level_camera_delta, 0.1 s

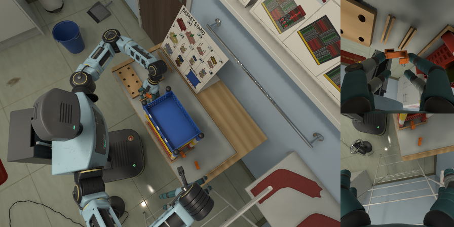R 87 729 -68, 0 100 0, 93 0 36, 112, tips 19 -86 119, 19 86 119, -19 87 118, -19 -86 119. L -87 951 399, -27 92 -26, 83 9 -54, 37, tips 19 25 131, 19 -28 131, -19 -20 130, -19 22 131. Base. Camera 1066, 4 95 31, 100 -4 0

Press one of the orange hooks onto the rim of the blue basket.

R500500500500500500500i500501499m500501500r500499500 L522502510501522502485t500497500i500505499m500498500r500502500 B500500500
